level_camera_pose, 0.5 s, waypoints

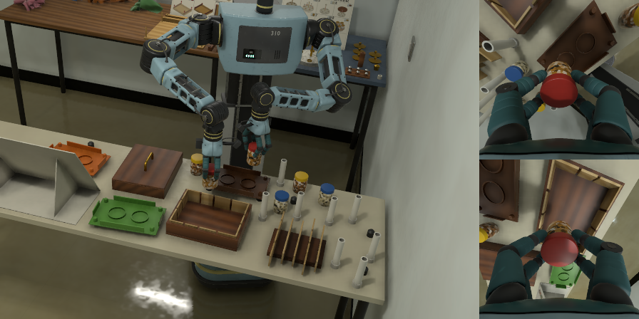R -3 1049 1451, 0 100 0, 5 0 -100, 33, tips 19 -24 130, 19 25 131, -19 24 131, -19 -23 130. L 150 1053 1609, 0 100 0, -55 0 83, 32, tips 19 24 130, 19 -25 130, -19 -24 130, -19 24 130. Base. Camera 1247, 5 56 82, 100 -9 0
R499762613500600500505500400033t500500500i500500500m500500500r500500500 L538763652500600500445500583032t500500500i500500500m500500500r500500500 B500500500

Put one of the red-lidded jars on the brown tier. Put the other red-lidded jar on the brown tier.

R499762613500600500479500402018t499522493i502464483m502465483r502533485 L536782657500600500444500583018t499478492i501535483m501534483r501466484
